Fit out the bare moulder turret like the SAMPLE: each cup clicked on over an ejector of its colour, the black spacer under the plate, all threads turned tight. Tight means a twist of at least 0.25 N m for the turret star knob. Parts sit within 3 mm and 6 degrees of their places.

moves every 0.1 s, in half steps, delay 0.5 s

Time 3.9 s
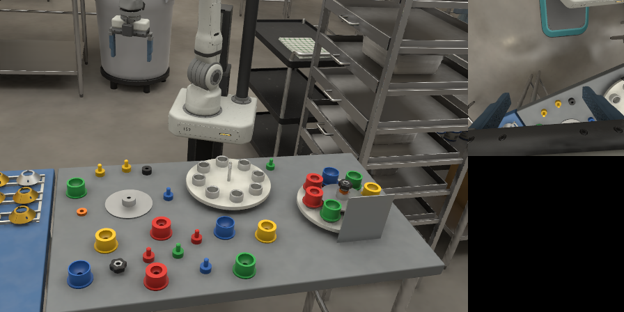C531 R430646642500600500599500489110e489581715

hold
B503500502
B509500507
B518500515
B527501525
B536501535
B543501543
R502500498 B549502549
B553503555
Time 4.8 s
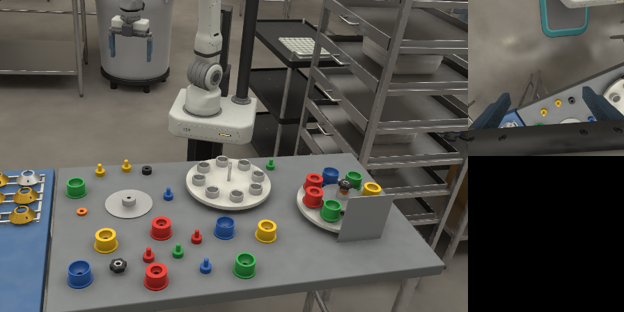C531 R430645640500600500599500489110e489581713

B555503559
B555504560
B552504557
B549505555
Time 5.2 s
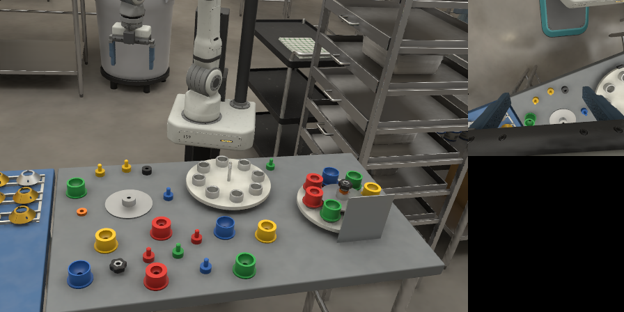C531 R436645618500600500600500497110e489581695

B544506549
B537506540
B529507529
B519507515
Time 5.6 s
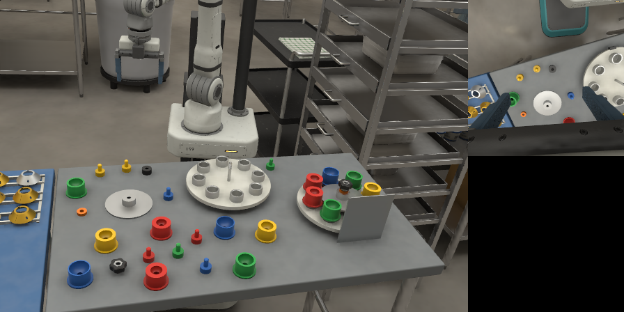C531 R448646591500600500600500509110e491581673

R498500504
hold
hold
hold
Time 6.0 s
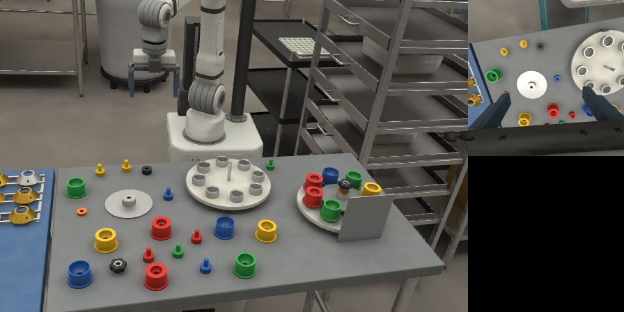C531 R460646572500600500598500519110e494581660

R500500498
hold
hold
R486506505500500500460 B500500500
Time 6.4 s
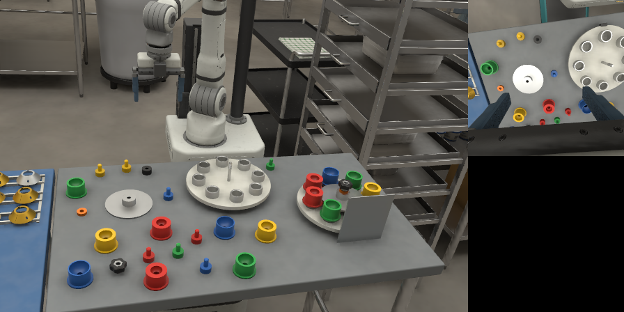C531 R462646569500600500598500521110e495581655

R471518507500500500460
R451542512500500500460
R438564517500500500460
R432580518500500500460
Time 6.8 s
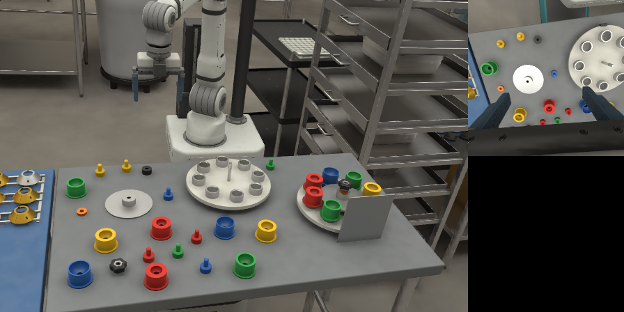C531 R462646569500600500598500521110e495581656

R432586518500500500465
R434588518
R434588518
R436588518
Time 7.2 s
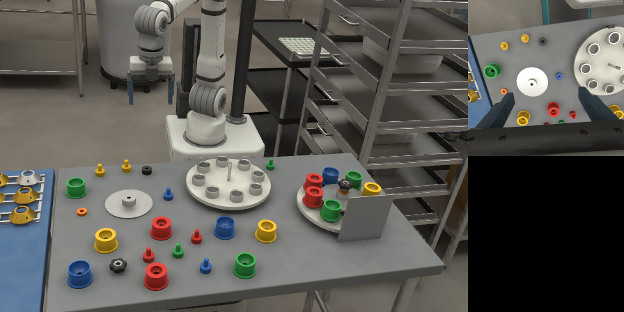C531 R454653571500600500598500521088e494581654

R436588518
R436590516
R438590517
R440590515
